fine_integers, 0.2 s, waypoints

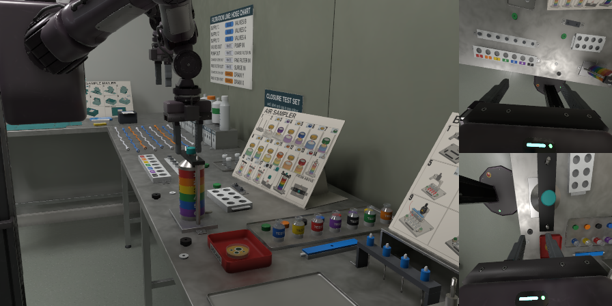R 360 -191 228, 1 0 -100, 100 -5 1, 41. L 435 271 366, 0 0 -100, 0 -100 0, 110. Base. Camera 22 -1150 454, 42 88 -23, 90 -43 1
36036,-19113,22808,22695,21691,126,4126,43455,27067,36597,31397,-11,-36,11000,0,0,0

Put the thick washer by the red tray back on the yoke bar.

34232,-22844,19944,22533,21915,-6,4072,43441,26964,36618,31405,-9,-16,11000,-16,4,-1
